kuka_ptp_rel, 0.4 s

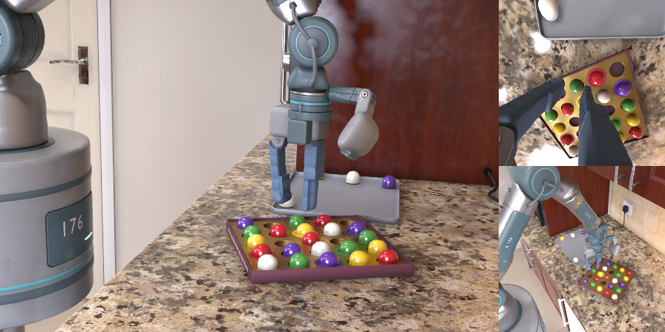R joints -8 36 112 0 32 112, 530 73 54, -1 0 -100, 97 -24 -1, 30. Torso joints 285. Camera 727 -976 361, -26 94 -23, 96 27 2

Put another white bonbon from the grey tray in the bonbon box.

PTP_REL {A1 -2.63, A2 -2.30, A3 0.88, A4 -0.24, A5 1.30, A6 -13.16}
GRIP(27.2)
